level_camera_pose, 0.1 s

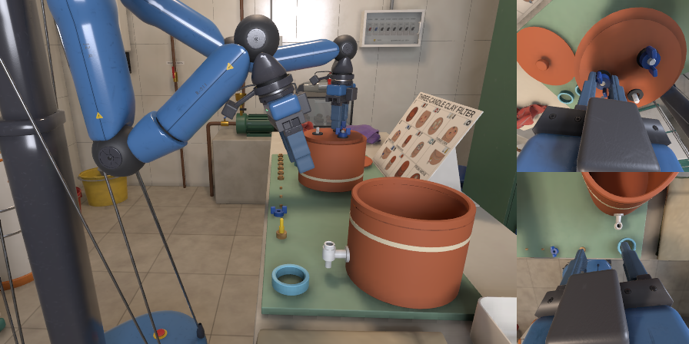R 75 196 627, 35 94 1, 13 -4 -99, 62. L 248 228 1087, 0 100 0, -67 0 -75, 25. Base. Camera 1223, 0 33 94, 100 1 0
R519549407535594501513496401062 L562557522500600500433500425025 B500500500

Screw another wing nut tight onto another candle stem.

L562557522500600500407500464019
